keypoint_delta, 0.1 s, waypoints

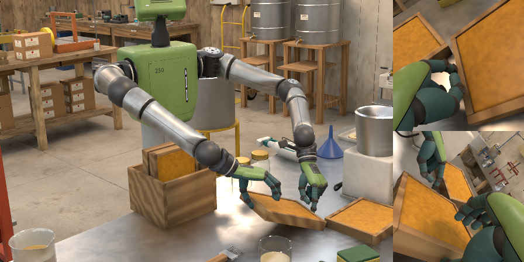R 169 672 1461, 30 95 -7, 94 -29 16, 58, tips 15 11 124, 21 84 126, 4 85 125, -12 85 122, -28 87 109. L 314 752 1589, -31 95 -6, -50 -10 86, 0, tips 33 -78 95, 29 -107 122, 5 -40 64, -10 -38 59, -22 -37 55. Camera 1626, -1 30 96, 100 4 0

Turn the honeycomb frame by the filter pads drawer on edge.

R551442534505491478471511480t506526496r500500500l500500500 L514502502499500502498500501t500500500i510505501m500501501r500500500l500500501
